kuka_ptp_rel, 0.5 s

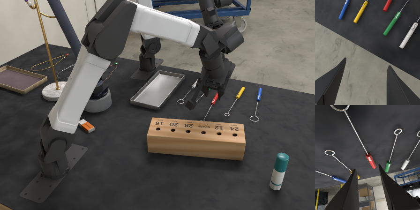R joints 47 35 79 36 69 -28, 373 101 48, 6 59 -81, -99 15 4, 40. L joints -36 -7 124 55 58 66, 331 343 112, 41 -35 -84, -91 -22 -35, 75. Camera 517 -704 557, -32 77 -56, 93 36 -3

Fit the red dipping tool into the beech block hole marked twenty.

R: PTP_REL {A1 0.00, A2 0.87, A3 -0.72, A4 -0.24, A5 -1.97, A6 -3.38}
